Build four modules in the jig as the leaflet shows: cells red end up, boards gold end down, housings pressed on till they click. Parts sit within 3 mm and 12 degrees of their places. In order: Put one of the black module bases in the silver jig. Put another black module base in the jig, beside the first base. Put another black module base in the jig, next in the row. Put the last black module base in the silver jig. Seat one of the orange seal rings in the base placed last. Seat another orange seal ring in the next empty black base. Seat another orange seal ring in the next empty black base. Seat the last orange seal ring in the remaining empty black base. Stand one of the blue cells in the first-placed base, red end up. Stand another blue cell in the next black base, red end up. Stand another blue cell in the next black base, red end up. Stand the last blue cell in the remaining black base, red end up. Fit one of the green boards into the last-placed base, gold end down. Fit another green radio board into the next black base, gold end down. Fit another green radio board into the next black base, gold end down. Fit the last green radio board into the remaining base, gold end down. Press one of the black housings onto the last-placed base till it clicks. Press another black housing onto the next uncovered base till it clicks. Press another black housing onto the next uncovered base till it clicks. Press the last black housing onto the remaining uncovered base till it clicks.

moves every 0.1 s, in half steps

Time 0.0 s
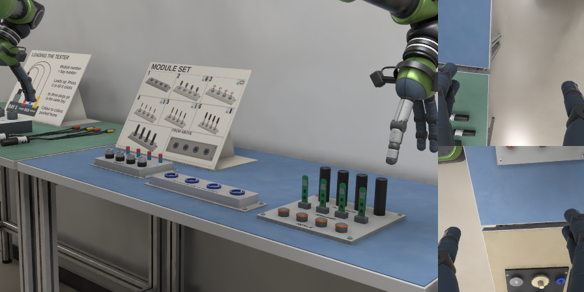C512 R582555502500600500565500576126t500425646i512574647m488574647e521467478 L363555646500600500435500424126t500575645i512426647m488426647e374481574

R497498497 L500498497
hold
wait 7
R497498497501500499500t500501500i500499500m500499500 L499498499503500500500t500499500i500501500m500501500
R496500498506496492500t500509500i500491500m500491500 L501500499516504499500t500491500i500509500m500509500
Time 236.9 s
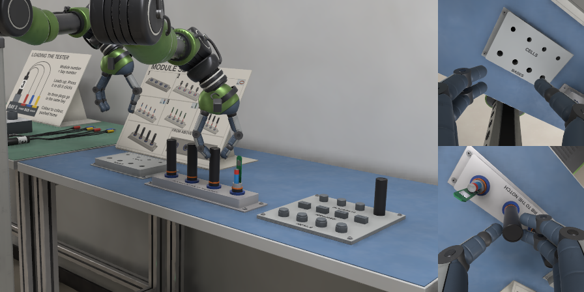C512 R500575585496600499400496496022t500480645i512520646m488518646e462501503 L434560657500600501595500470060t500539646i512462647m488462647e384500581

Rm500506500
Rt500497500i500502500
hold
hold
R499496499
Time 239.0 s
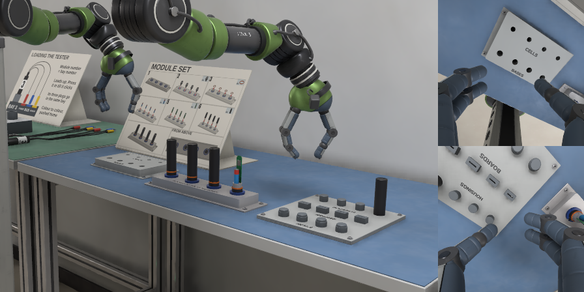C512 R550570565497600499400497496033t500474646i512525646m488525646e471500505 L434560656500600501595500470060t500539646i512462647m488462647e384500581

R623508451
R622508449500500497500
R622508449501500496500
R616508452
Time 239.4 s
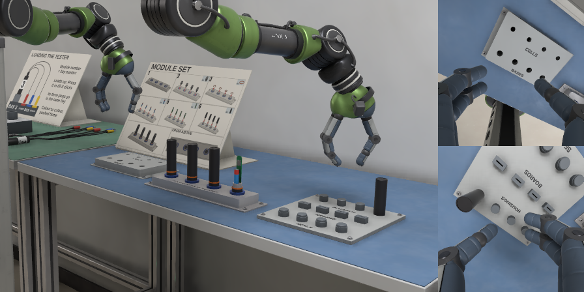C512 R571572557498600500400498496033t500474646i512525646m488525646e482497509 L434560656500600501595500470060t500539646i512462647m488462647e384500581

R605510458
R582512466
R554516475
R528514486
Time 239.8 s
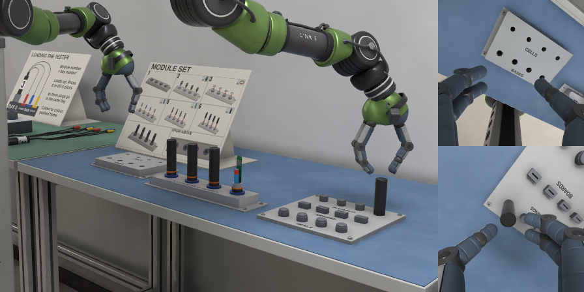C512 R584574552499600500400499496033t500474646i512525646m488525646e493493512 L434560656500600501595500470060t500539646i512462647m488462647e384500581

R510508493
hold
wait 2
R499500499
R499502499
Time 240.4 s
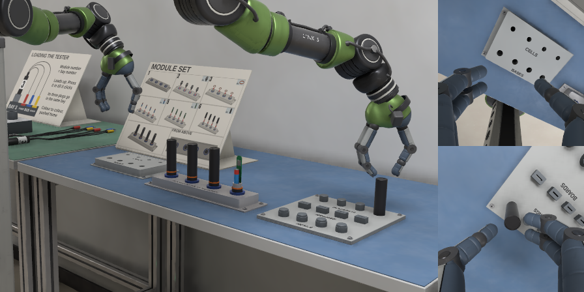C512 R585575552499600500400499496033t500474646i512525646m488525646e495492512 L434560656500600501595500470060t500539646i512462647m488462647e384500581

R499512499
R497522500
R497530500500500497500
R497532500
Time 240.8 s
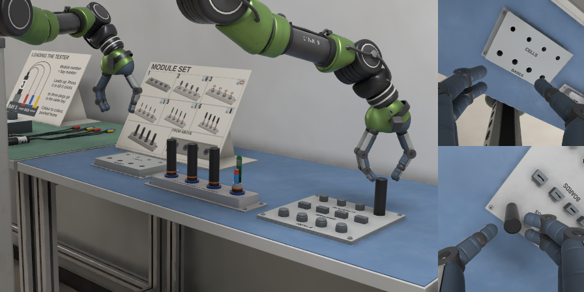C512 R585578552499600500400499496033t500474646i512525646m488525646e496492513 L434560656500600501595500470060t500539646i512462647m488462647e384500581

R500526500
R500516500
R499508499
hold
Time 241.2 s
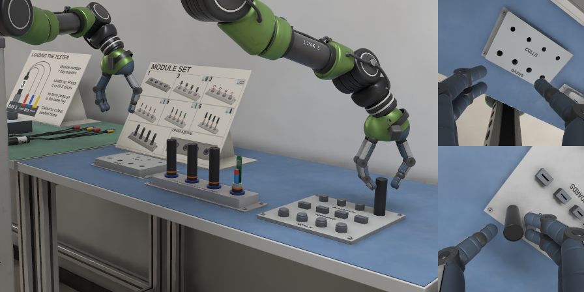C512 R585582552500600500400500496033t500474646i512525646m488525646e498491514 L434560656500600501595500470060t500539646i512462647m488462647e384500581

hold
Rt500504500i500496500m500497500
Rt500505500m500496500
Rt500505500i500496500
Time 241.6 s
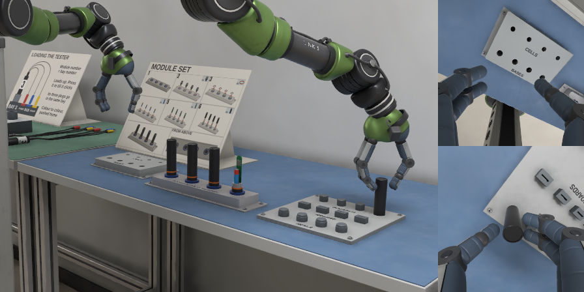C512 R585582552500600500400500496027t500478646i512522646m488522646e497491514 L434560656500600501595500470060t500539646i512462647m488462647e384500581

Rt500505500i500496500m500496500
Rt500505500i500496500m500496500
Rt500505500i500496500m500496500
Rt500505500i500496500m500496500
Rt500501500i500495500m500496500
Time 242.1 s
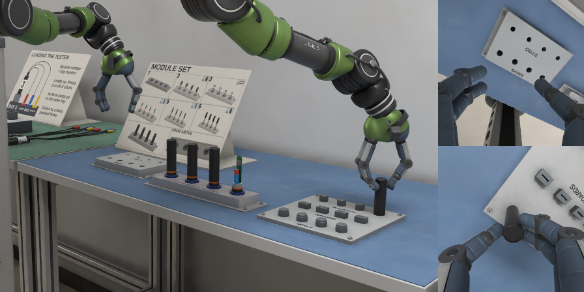C512 R585582552500600500400500496018t500483646i512518647m488518646e497491514 L434560656500600501595500470060t500539646i512462647m488462647e384500581

Rt500503499i500498500m500499500
Rt500508496i500495498m500496498
Rt500513494i500493497m500493497
Rt500513494i500491496m500491496
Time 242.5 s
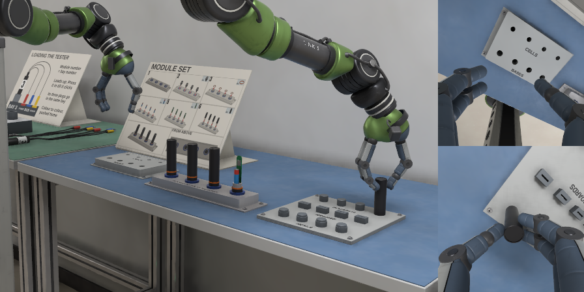C512 R585582552500600500400500496015t500485645i512517647m488518646e497491514 L434560656500600501595500470060t500539646i512462647m488462647e384500581

Rt500512496m500490497
Rt500511496i500490496
hold
hold
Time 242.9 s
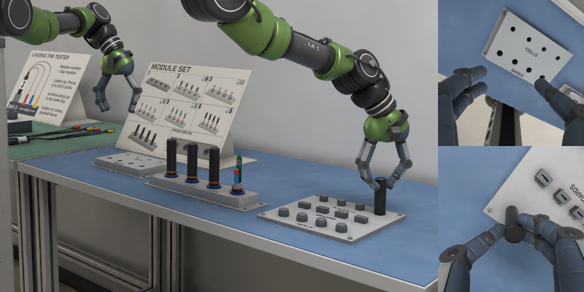C512 R585582552500600500400500496015t500485645i512517646m488517646e497491514 L434560656500600501595500470060t500539646i512462647m488462647e384500581

hold
hold
R497496500
hold
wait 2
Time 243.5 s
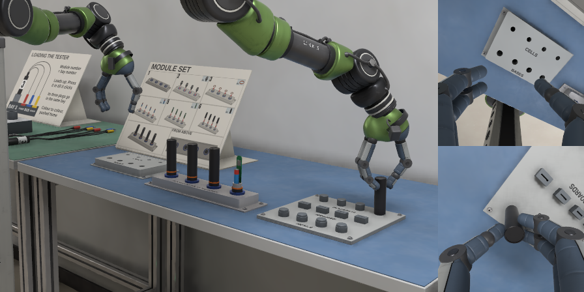C512 R585582552500600500400500496015t500485645i512517646m488517646e497491514 L434560656500600501595500470060t500539646i512462647m488462647e384500581

R499490499
R499480499
R499466499
R494456500
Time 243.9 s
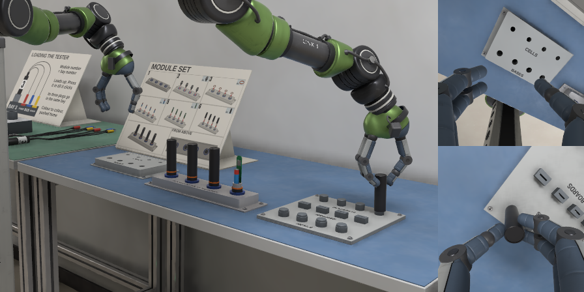C512 R585580552500600500400500496015t500485645i512517646m488517646e496491513 L434560656500600501595500470060t500539646i512462647m488462647e384500581

R477448506
R452446511501500501500
R418450523
R391454530
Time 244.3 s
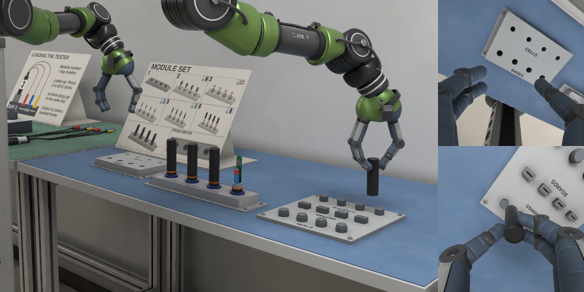C512 R579571554500600500400500496015t500485645i512517646m488517646e488495510 L434560656500600501595500470060t500539646i512462647m488462647e384500581

R371460535500500503500
R364462537
R361464537501500504500
R363466538
